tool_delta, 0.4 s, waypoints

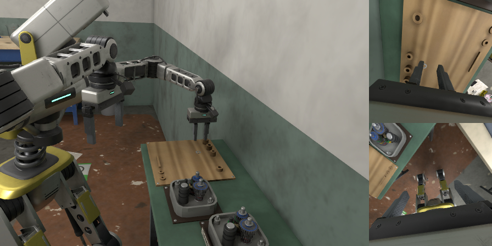R -189 333 690, 0 100 0, -37 0 -93, 110. L 92 520 1053, 0 100 -1, -97 0 -23, 33. Base. Camera 621, 2 40 92, 100 -5 0

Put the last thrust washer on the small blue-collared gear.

R500500500 L448486566500500500500
